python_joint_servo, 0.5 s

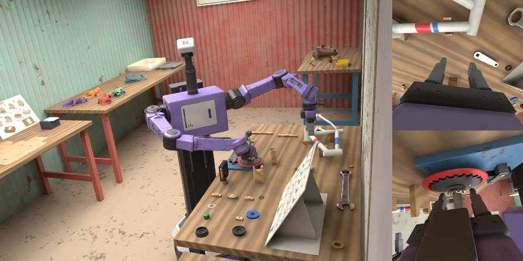R joints 80 -1 84 70 -23 -81 120, 358 194 59, -60 47 -64, -62 -79 0, 57. L joints 156 71 23 92 -39 -107 -71, 471 490 172, 0 0 -100, 91 -40 0, 53. Torso joints 684. Base. Camera 2061 -484 933, -91 21 -35, 27 95 -13
right.servo_j([1.403, -0.021, 1.463, 1.222, -0.409, -1.418, 2.088])
right.gripper.move(0.057)
left.servo_j([2.726, 1.244, 0.408, 1.605, -0.675, -1.866, -1.232])
left.gripper.move(0.053)
torso.move(0.684)
base.move(0.000, 0.000, 0.000)

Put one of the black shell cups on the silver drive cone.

right.servo_j([1.484, 0.085, 1.490, 1.202, -0.303, -1.517, 2.111])
right.gripper.move(0.066)
left.servo_j([2.726, 1.244, 0.408, 1.606, -0.676, -1.864, -1.232])
